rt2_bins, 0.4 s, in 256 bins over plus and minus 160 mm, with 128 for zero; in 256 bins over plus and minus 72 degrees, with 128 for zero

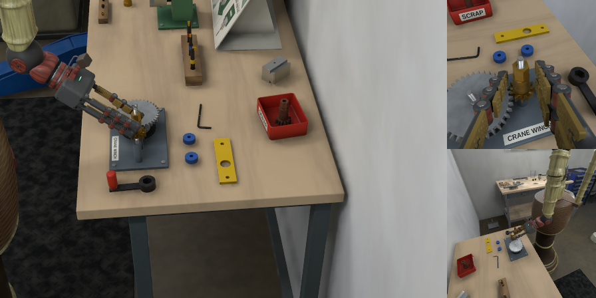R 481 -5 93, 68 -50 -54, -58 -81 1, 38. Camera 69 -1293 1181, 34 67 -66, 90 -44 1

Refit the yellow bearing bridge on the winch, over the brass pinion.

0 132 129 180 150 132 115 150
